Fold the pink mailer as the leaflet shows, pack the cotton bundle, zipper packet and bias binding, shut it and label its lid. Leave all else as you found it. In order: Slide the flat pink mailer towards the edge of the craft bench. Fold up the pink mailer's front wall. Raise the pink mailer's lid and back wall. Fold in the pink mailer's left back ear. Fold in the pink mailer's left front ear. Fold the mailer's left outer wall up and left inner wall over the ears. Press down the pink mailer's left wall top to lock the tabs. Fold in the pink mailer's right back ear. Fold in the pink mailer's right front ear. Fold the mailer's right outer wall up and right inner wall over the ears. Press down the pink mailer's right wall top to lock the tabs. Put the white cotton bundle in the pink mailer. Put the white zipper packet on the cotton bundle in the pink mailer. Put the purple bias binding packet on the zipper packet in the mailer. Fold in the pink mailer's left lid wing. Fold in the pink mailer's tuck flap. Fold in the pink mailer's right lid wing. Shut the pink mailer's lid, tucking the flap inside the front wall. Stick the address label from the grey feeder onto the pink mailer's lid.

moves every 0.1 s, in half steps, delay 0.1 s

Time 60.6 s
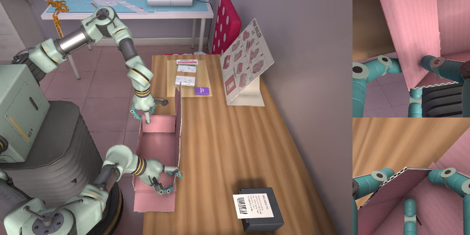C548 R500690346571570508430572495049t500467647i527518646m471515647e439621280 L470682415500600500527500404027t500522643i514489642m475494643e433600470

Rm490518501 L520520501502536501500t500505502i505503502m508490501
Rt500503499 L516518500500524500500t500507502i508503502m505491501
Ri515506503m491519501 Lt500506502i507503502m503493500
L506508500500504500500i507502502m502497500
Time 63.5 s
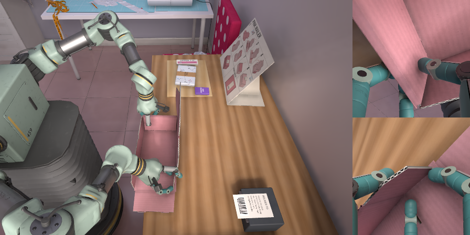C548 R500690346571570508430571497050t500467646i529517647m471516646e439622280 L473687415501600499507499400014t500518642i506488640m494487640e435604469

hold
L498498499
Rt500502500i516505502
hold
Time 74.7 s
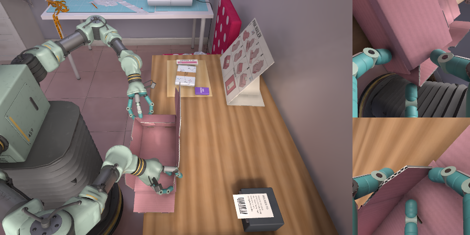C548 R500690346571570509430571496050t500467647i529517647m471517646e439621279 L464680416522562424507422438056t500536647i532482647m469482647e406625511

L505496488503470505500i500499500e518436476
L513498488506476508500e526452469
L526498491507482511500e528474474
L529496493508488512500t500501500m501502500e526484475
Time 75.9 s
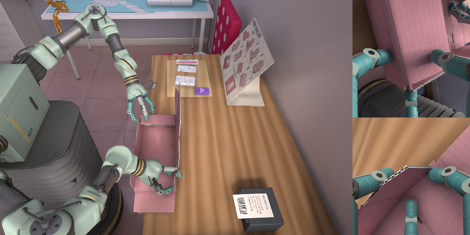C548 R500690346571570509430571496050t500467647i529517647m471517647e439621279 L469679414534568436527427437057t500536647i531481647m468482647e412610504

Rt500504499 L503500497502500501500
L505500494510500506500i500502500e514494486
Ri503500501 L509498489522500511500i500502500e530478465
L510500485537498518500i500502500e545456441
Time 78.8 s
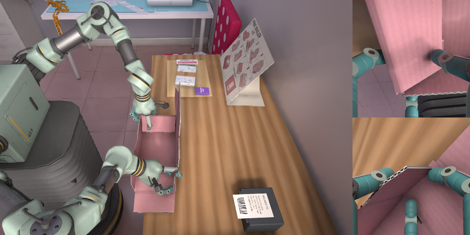C548 R500690346571570509430571496050t500467647i529517647m471516646e439621279 L470683411499600505532505405056t500536647i531481647m469483647e434591459

Rt500503499 L500504513500552503500
L505504512500544500500m501500500
Rm491521502 L515502510498530499500m500499500
L523502507497516500500i501501500m499499500
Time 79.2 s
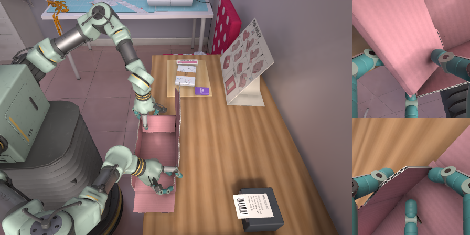C548 R500690346571570509430571496050t500467647i529517647m471516646e439621279 L470684413499600505504505400055t500537647i530482646m470483647e434592461

L529502503497504500500t500498499
L531502500494498500500i501501501
L531500500t500498499i501500501
Rm491522502 L533500502494496500500
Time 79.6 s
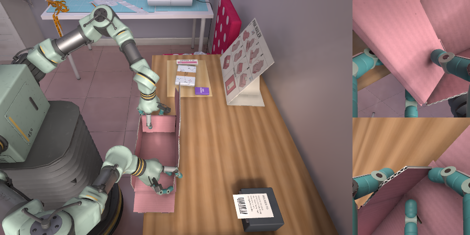C548 R500690346571570509430571496050t500467646i529516647m471516646e439621279 L476684414499600502498502400056t500536646i531482646m469482647e435595461

L526500501t500498500
hold
L504500501
hold
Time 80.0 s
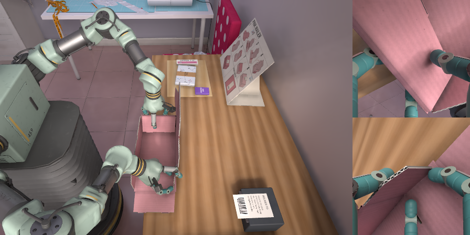C548 R500690346571570509430571496050t500467646i529517647m471516646e439621279 L480684414499600500499500400056t500535646i531482647m469482647e436597461

hold
Rm492522502 L500502503t500501500i495503500m504503500
L500504503
L500506503m504503500
L500506503i495503500m505502500
L500506503i495503500m505502500
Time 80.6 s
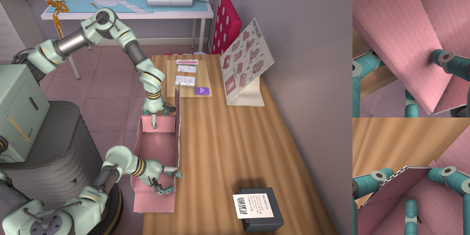C548 R500690346571570509430571496050t500467646i529517647m471516646e439621279 L480685414499600500499500400051t500537646i527484647m472484647e436597461

L499506504t500501500i495503500m505502500
L497506503i495503500m504503500
L499506502i495503500m504503500
L499506502i495503500m504503500
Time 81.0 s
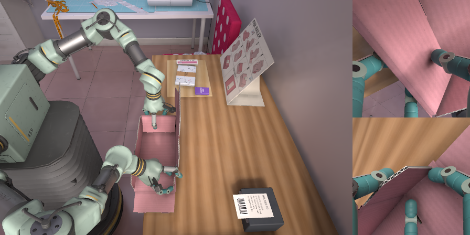C548 R500690346571570509430571496050t500467646i529517647m471516646e439621279 L480686415499600500499500400044t500537646i522487647m477487647e436598462

L500506503i495503500m505503500
L500506503i494503500m505503500
L500506503i494503500m505503500
L500506503t500501500i494504499m505503499
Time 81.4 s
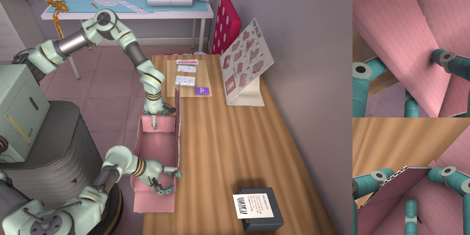C548 R500690346571570509430571496050t500467646i529517647m471516646e439621279 L480687415499600500499500400037t500538646i517490647m482490647e436599462

Rt500503500 L500506503i494504499m500500499
Ri503500500 L499506502i494504499
L499508502t500501500i495504499m498499500
L499510502i495504499
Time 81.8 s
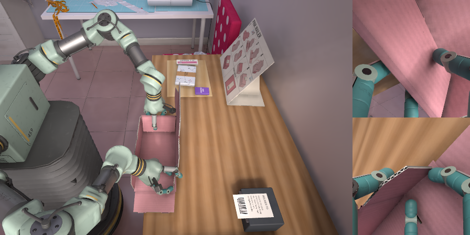C548 R500690346571570509430571496050t500467647i529517647m471516646e439621279 L480688416499600500499500400031t500539646i512492647m484491646e436599462

Ri502499500 L499512502i495504499
L498512499t500501500i495504499
Rt500503499 L498510499i495504499
L498508499t500495499i494505495m507504497
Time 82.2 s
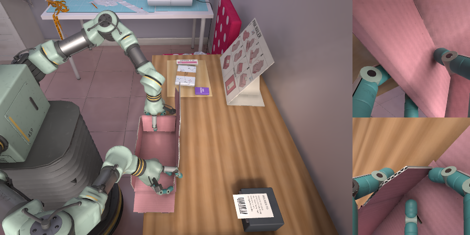C548 R500690346571570509430571496050t500467647i529517646m471517646e439621279 L480690416499600500499500400030t500540646i507494647m483490646e437600462

Rm492522503 L498504499i494506495
Lt500494499
hold
Lt500496500i495505497m502501499
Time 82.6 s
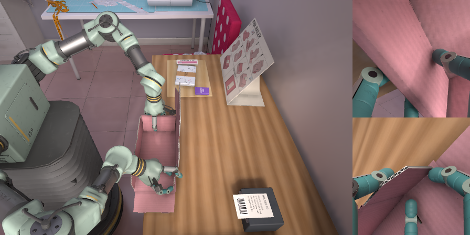C548 R500690346570570509430571496050t500467647i529517646m471516646e439621279 L480691416499600500499500400022t500538646i504495645m489494644e437601462

Lt500495499i494506496m503502498
Lt500494499i492507495m505503498
Lt500493499i491508495m506503498
Lt500493499i490508494m506504497
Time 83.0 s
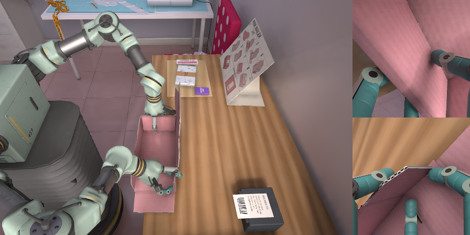C548 R500690346570570510430571496050t500467647i529517646m471516647e439621279 L480691416499600500499500400020t500536645i504495645m490494643e437601462

Ri501499501 Lt500492498i488509492m508504496
Rm492523502 Lt500492498i486510491m509505495
Lt500491498i485510491m510506495
Lt500490498i484510490m511506494
Lt500489497i483511488m513507493
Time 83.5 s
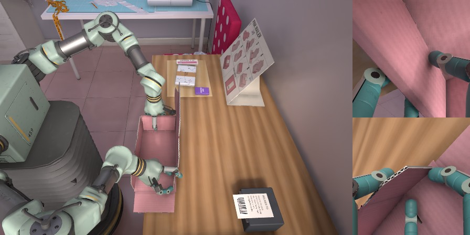C548 R500690346570570509430571496050t500467647i529517647m471516647e439621279 L480691416499600500499500400016t500533646i503496646m491496644e437601462

Lt500487496i482512486m514508491
Lt500487496i480513486m516508491
Lt500486495i479513484m516509490
Ri501499500 Lt500485495i478514483m517509489
Lt500484494i477515481m519510487
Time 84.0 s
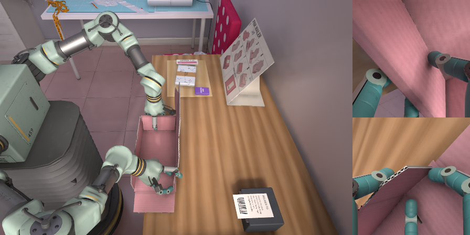C548 R500690346570570509430571496050t500467647i529517647m471516647e439621279 L480691416499600500499500400014t500532646i502496646m491496644e437601462

Lt500484494i476515480m520510487
Lt500483494i475515479m521511486
Lt500483494i474516478m521511485
Lt500482493i474516478m522512484
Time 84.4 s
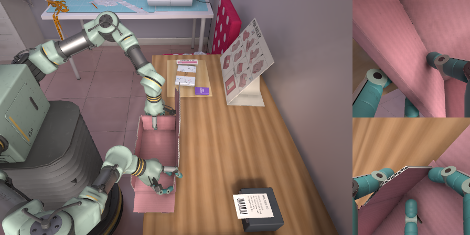C548 R500690346570570509430571496050t500467647i529517647m471516647e439621279 L480691416499600500499500400012t500530645i502497646m492497644e437601462

Lt500482493i473517477m524512483
Ri500499500 Lt500482492i472517476m525512482
Lt500482492i471517475m526512481
Rt500502499 Lt500483492i469517473m527512480
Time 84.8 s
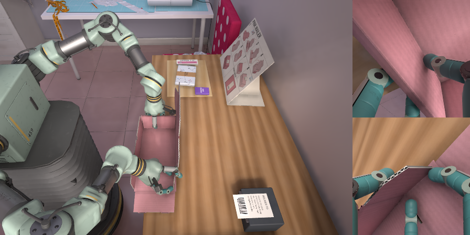C548 R500690346570570509430571496050t500467647i529517647m471517647e439621279 L480691417499600501499501400007t500525644i502499646m492499644e437601462

Lt500486494i469517473m528512479
Lt500486493i468517471m529513477
Lt500485492i468518469m531513476
L498496493t500483492i467518468m532514475
Lt500483491i466518466m532514473
L500496494t500482490i466519465m533515472
Rm491523502 L500494494t500480490i465519464m534515471
Lt500480489i464519463m535515470
Ri499499500 L500494494t500479488i463519461m535516468
Lt500478487i463520460m536516467
Ri499500500 Lt500477487i462520459m537517466
Rt500503500 Lt500477486i462520457m537517464
Lt500476486
L500494494
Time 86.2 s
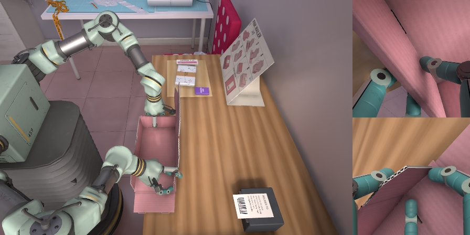C548 R500690346570570509430571496050t500467647i529517647m471517647e439621279 L480691417499600501499501400003t500520643i502501646m493500645e437601462

Rm491523502
hold
hold
Rt500502500 L500496494
L500498494
L500500494
L500502494
Rt500503499 L500504494
L500506494
Ri499499499
hold
Ri498499499
hold
Rt500502499
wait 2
L500508497
L500510497
L500512497
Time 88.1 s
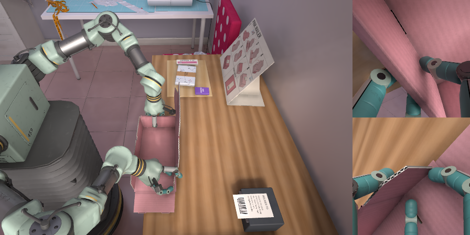C548 R500690346571570509430571496050t500467646i529517646m471516646e439622279 L480691417499600500499500400003t500520643i502501646m493500645e437601463

hold
L500514497
L500516497
L498518499
hold
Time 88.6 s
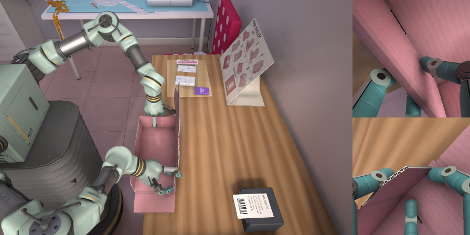C548 R500690346571570509430571496050t500467646i529517646m471516646e439622279 L480691417500600500499500400003t500520643i501501646m493500645e437601463

Ri497499500 L500518500
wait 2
Rt500503500 L498516499t500481490i469517470m530514475
L500514497t500493497i488507492m512505493
L500512497t500501500i501500500m499500500
L500510497t500502500i502499500m499499500
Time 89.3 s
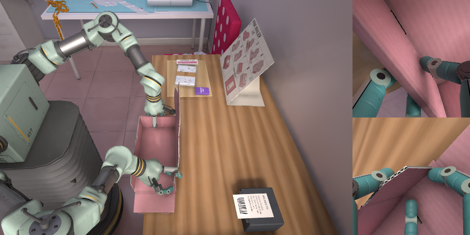C548 R500690346571570509430571496050t500467647i529517647m471517646e439622279 L480691417500600500499500400004t500520643i502500647m492500645e437602463

L500506497t500503500i502499499m498499499
Lt500504500i503499499m497499499
L498494496t500508502i511494499m491493501
Li519489499m489491501
